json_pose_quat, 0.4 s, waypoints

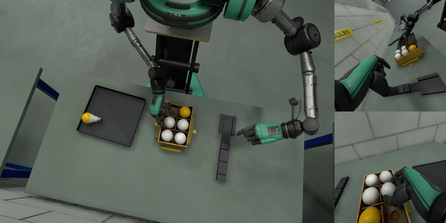R 400 32 945, 35 62 -70, 87 -49 1, 26, tips 15 18 124, 15 74 125, 6 45 62, -10 42 56, -22 42 51. L 413 362 1033, 11 -36 -93, -23 90 -38, 43, tips 15 -7 124, 15 -86 126, 7 -44 74, -10 -40 66, -21 -39 59. Base. Camera 651 85 1941, -28 -6 -96, -20 98 -1
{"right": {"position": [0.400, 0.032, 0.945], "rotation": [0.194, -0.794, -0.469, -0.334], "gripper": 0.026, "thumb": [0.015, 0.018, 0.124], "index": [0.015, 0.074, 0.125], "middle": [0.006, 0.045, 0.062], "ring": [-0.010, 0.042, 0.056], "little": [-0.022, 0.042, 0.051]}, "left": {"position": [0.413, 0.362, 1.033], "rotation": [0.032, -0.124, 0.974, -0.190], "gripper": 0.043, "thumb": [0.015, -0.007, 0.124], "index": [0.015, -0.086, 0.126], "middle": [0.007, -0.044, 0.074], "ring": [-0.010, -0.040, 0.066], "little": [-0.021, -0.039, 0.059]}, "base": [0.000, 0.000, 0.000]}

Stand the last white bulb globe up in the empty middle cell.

{"right": {"position": [0.399, 0.032, 0.944], "rotation": [0.194, -0.795, -0.468, -0.334], "gripper": 0.029, "thumb": [0.015, 0.016, 0.124], "index": [0.015, 0.076, 0.125], "middle": [0.006, 0.045, 0.063], "ring": [-0.011, 0.042, 0.056]}, "left": {"position": [0.413, 0.363, 1.033], "index": [0.014, -0.087, 0.126], "little": [-0.022, -0.039, 0.059]}}
